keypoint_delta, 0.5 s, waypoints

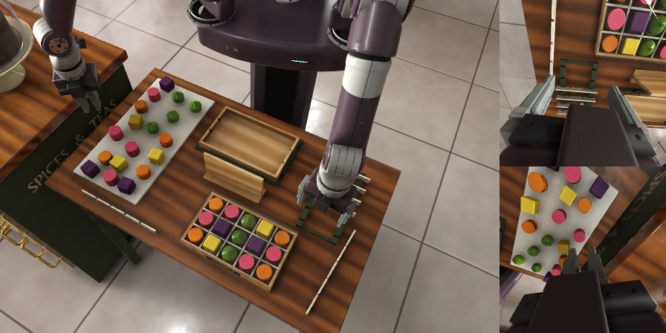R -419 752 654, 0 100 1, -98 1 -21, 20. L 169 784 366, -1 100 1, -84 -1 55, 94. Base. Camera 939, 0 85 52, 100 0 0

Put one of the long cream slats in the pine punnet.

R523540403491501510510501487 L504548494501500500498499495 B500500500
